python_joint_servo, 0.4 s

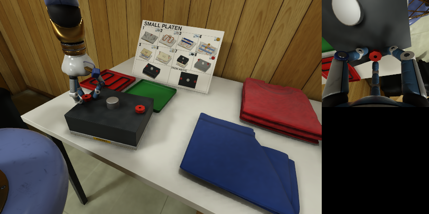R joints 6 34 31 120 -31 34 -89, 431 135 99, 0 0 -100, -73 69 -1, 41, tips 0 -28 146, 25 14 146, -25 15 147. Torso joints 578. Camera 109 -271 416, 74 30 -60, 42 -90 7
arm.servo_j([0.103, 0.590, 0.543, 2.093, -0.548, 0.596, -1.553])
arm.gripper.move(0.041)
arm.move_thumb(0.000, -0.028, 0.146)
arm.move_index(0.025, 0.014, 0.146)
arm.move_middle(-0.025, 0.015, 0.147)
torso.move(0.578)

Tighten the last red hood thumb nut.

arm.servo_j([0.183, 0.622, 0.643, 2.091, -0.642, 0.628, -1.889])
arm.gripper.move(0.042)
